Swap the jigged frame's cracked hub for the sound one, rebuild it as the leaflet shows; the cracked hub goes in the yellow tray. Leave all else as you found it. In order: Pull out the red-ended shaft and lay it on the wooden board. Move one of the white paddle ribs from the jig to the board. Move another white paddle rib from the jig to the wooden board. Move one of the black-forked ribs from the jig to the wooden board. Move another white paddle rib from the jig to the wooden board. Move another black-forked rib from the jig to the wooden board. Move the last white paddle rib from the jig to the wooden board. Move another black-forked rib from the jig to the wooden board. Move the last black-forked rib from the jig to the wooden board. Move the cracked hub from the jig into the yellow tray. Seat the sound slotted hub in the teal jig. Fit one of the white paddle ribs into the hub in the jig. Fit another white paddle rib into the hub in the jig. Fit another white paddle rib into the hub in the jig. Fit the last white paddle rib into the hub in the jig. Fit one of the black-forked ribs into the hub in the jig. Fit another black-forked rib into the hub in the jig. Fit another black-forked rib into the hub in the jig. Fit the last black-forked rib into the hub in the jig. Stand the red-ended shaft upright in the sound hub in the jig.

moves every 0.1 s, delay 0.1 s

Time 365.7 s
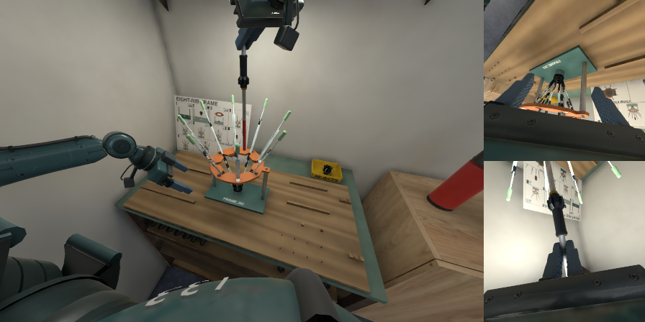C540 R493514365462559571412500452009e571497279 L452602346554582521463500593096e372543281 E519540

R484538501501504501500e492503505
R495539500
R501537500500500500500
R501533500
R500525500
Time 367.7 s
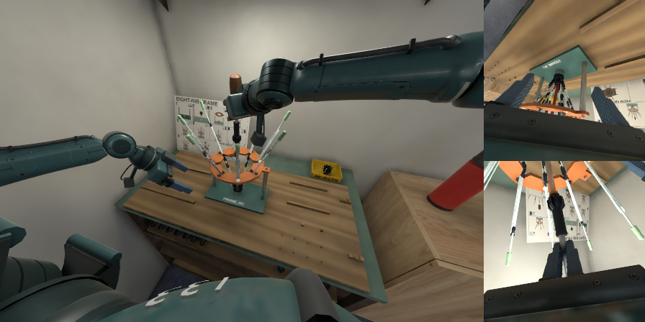C540 R492553364464558573410500456009e574507284 L452602346554582521463500593096e372543281 E519540

hold
hold
hold
hold
R500500501
R500495500
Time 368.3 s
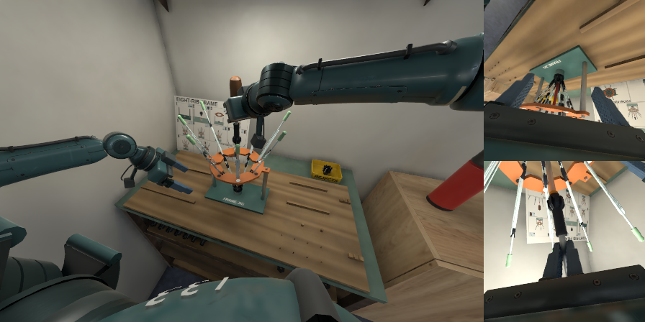C540 R492554364464558573410500456009e574507284 L452602347554582521463500593096e372543281 E519540

hold
R499496499
R499501500
R500504500
R500506500
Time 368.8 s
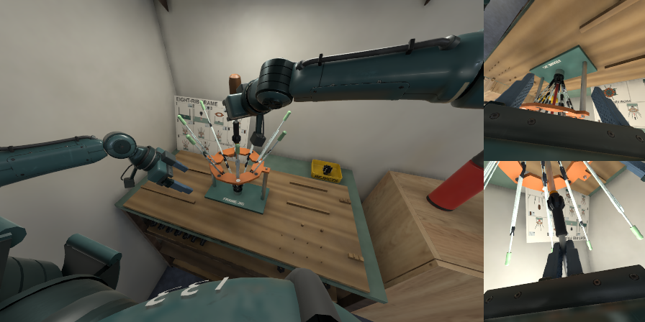C540 R491553364464559572410500456009e574507284 L452602346554582521463500593096e372543281 E519540

R500506500
hold
hold
hold
R500504500
R500509500
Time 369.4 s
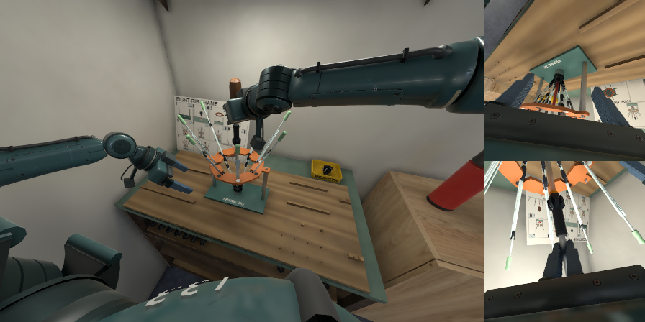C540 R491555364464559573410500456009e574508284 L452602346554582521463500593096e372543281 E519540

R500514500
R501518500e500507503
R501518500e500507503
R500515501e500507503
R500511500e500505502
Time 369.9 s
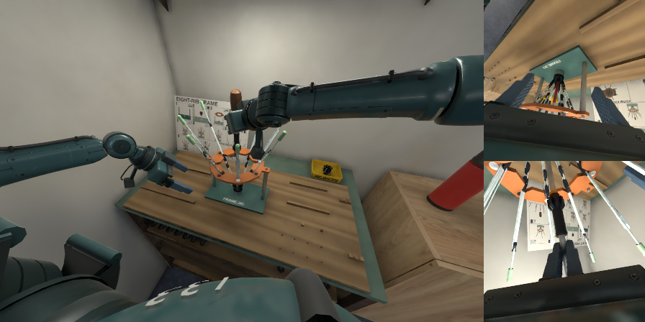C540 R492563364464559572410499456009e574512286 L452602346554582521463500593096e372543281 E519540

R501507500
R501503500
hold
hold
R500501501500500500527
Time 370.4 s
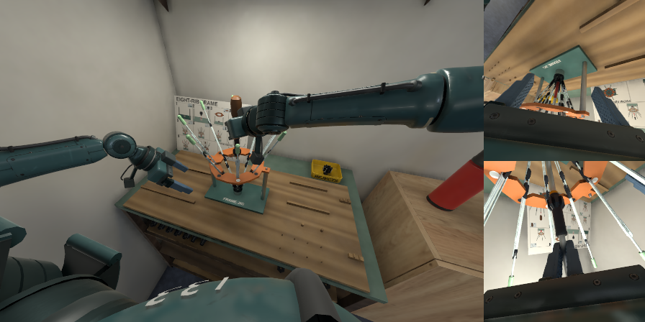C540 R492566364464559572410499456009e574513286 L452602346554582521463500593096e372543281 E519540

R500500501
hold
hold
hold
R500499499
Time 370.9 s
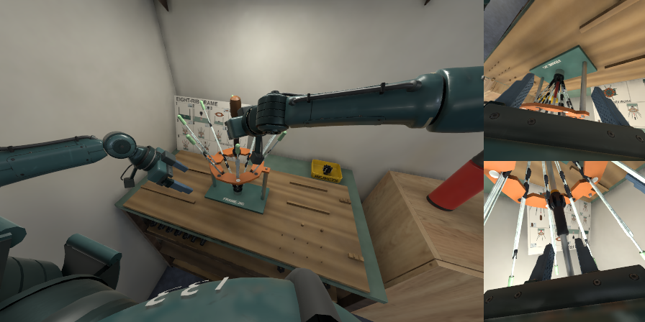C540 R492566364464559572410499456036e574513286 L452602346554582521463500593096e372543281 E519540

R502497496
R505493491
R508486483
R512480475
R514476470
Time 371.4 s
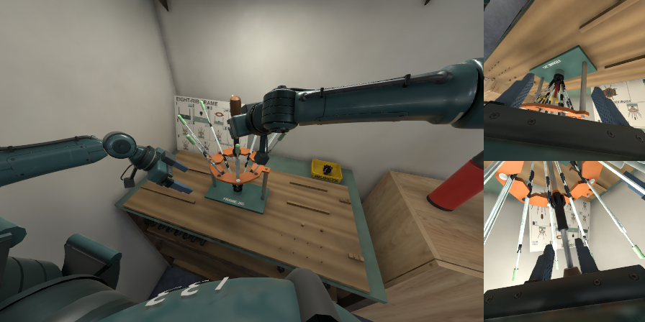C540 R496559355464558573410499456036e580509282 L452602346554582521463500593096e372543281 E519540

R516474467e521477477
R516473466
R516473466
R515476469
R513479473
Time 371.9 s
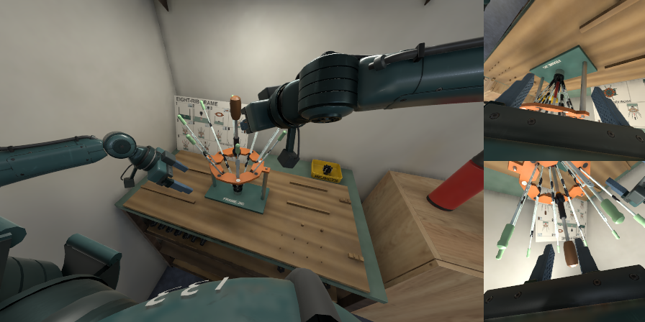C540 R504546339464558573410500456036e592499269 L452602346554582521463500593096e372543281 E519540

R510485480
R506490488
R503496495
hold
R500500500
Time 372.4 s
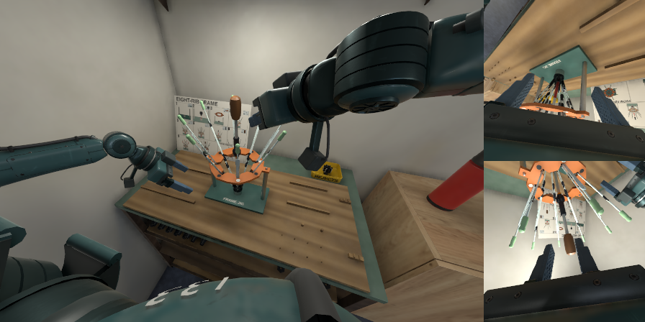C540 R507541333464559573410500456036e596496264 L452602346554582521463500593096e372543281 E519540

hold
hold
hold
hold
hold
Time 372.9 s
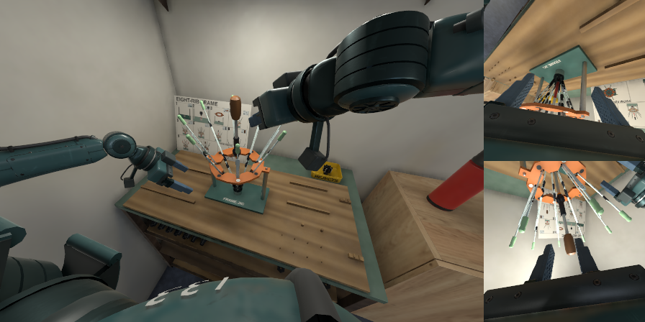C540 R507541333464559573410500456036e596496264 L452602346554582521463500593096e372543281 E519540

hold
hold
hold
hold
hold
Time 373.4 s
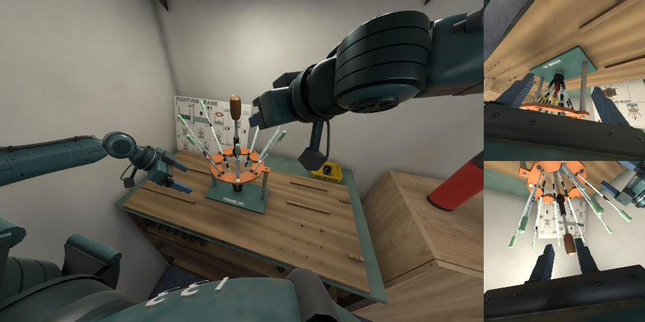C540 R507541333464559573410500456036e596496264 L452602346554582521463500593096e372543281 E519540

done
